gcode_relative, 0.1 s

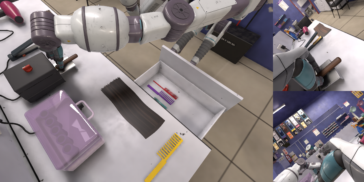R 603 -329 1115, 64 76 -13, 75 -58 30, 119, tips 21 -14 152, 30 130 154, 6 130 155. L 970 -219 914, 17 4 -98, 1 100 4, 3, tips 23 -42 152, 25 -76 154, 9 -55 79. Camera 1022 360 1429, -36 -36 -86, -72 69 1

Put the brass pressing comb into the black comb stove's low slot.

T2 G91 G1 X0.0 Y0.0 Z0.0 A0.0 B0.0 C0.0 S0.0
T2 M100 (thumb) -1.0 10.0 3.0
T2 M100 (index) -1.6 -9.1 3.0
